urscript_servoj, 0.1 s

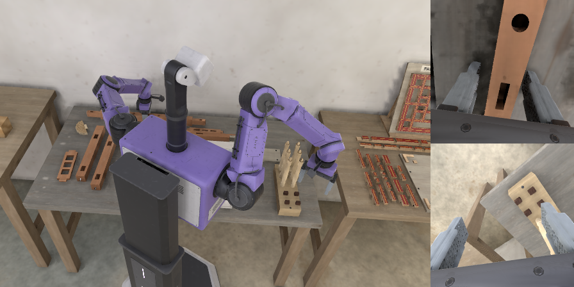R joints 160 -15 -40 127 47 -60 -40, 352 -414 279, 0 0 -100, 0 100 0, 94. L joints 91 61 51 63 92 67 -84, 514 540 19, 0 0 -100, -87 -49 0, 55. Torso joints 720. Base. Camera -594 -471 1276, 64 33 -69, 52 -85 7
servoj([2.8012, -0.2581, -0.6985, 2.2090, 0.8177, -1.0483, -0.7048]) # right
rq_move(0) # right
servoj([1.5916, 1.0689, 0.8907, 1.0930, 1.6090, 1.1717, -1.4628]) # left
rq_move(106) # left
set_torso([0.720])
set_base([0.000, 0.000, 0.0000])

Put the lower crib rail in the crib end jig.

servoj([1.5910, 1.0686, 0.8912, 1.0918, 1.6096, 1.1710, -1.4634]) # left
rq_move(214) # left
set_base([0.000, 0.000, -0.0004])
